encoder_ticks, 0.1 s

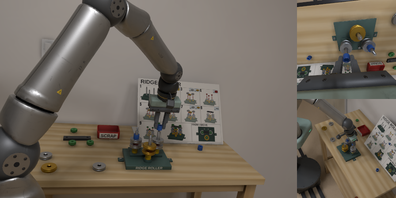R joints 15 27 10 98 9 48 -58, 595 -29 982, 17 17 -97, -72 70 0, 21. Torso joints 494. Base. Camera -213 -494 1319, 81 53 -25, 57 -81 12
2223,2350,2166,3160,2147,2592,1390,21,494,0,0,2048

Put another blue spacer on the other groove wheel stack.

2209,2364,2148,3173,2160,2564,1376,10,493,0,0,2048
